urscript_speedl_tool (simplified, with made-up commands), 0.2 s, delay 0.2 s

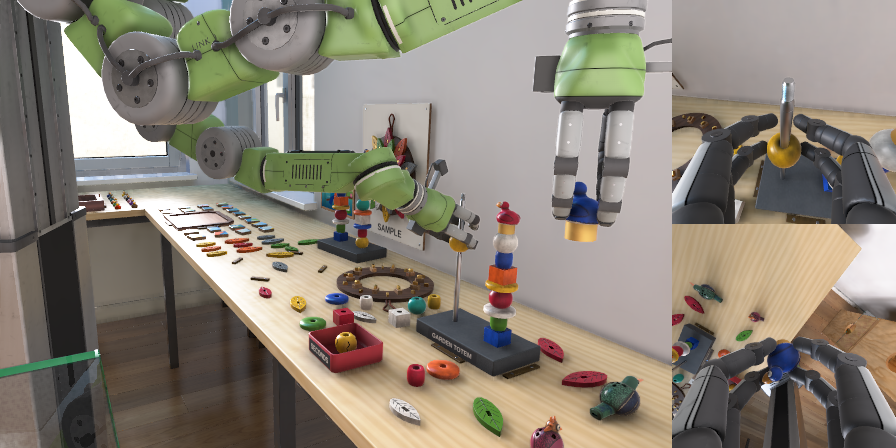R 231 83 457, 0 100 0, -42 0 -91, 17, tips 19 -15 144, 18 18 145, -18 12 144, -18 -17 145. L 244 222 932, 71 50 49, 57 0 -82, 16, tips 18 17 144, 18 -15 143, -18 -25 146, -18 26 146. Base. Camera 1191, 0 22 98, 100 -1 0

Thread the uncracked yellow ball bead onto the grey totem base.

right: speedl(in_tool([0.000, 0.000, 0.000, 0.00, 0.00, 0.00]), a=5)
right: rq_move(252)
right: set_thumb([0.000, 0.000, 0.000])
right: set_index([0.000, 0.000, 0.000])
right: set_middle([0.000, 0.000, 0.000])
right: set_ring([0.000, 0.000, 0.000])
left: speedl(in_tool([-0.202, 0.001, 0.116, 0.00, 0.00, 0.00]), a=5)
left: rq_move(224)
left: set_thumb([0.000, 0.000, 0.000])
left: set_index([0.000, 0.000, 0.000])
left: set_middle([0.000, 0.000, 0.000])
left: set_ring([0.000, 0.000, 0.000])
set_base([0.000, 0.000, 0.00])
